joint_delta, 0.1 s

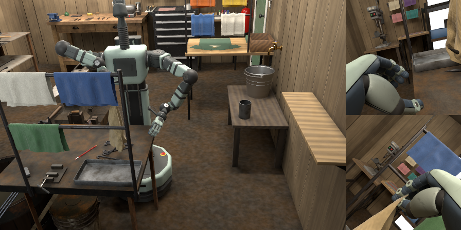R joints 126 22 63 116 41 49 -16, 572 2 1069, 59 25 -77, 76 15 63, 0, tips 11 44 100, 19 44 105, 3 44 104, -11 41 102. L joints 83 45 21 117 -72 38 -73, 472 167 800, 46 -58 -67, -89 -26 -38, 41, tips 12 -12 105, 18 -66 105, 3 -66 105, -10 -67 102. Torso joints 691. Base. Camera 1969 364 1724, -88 -3 -47, -1 100 -4

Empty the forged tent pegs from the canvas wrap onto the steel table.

Rt505518489i497485492m501495497r500500500 L472473563492561543482501t500500500i500501500m500500500r500500500 B500500500
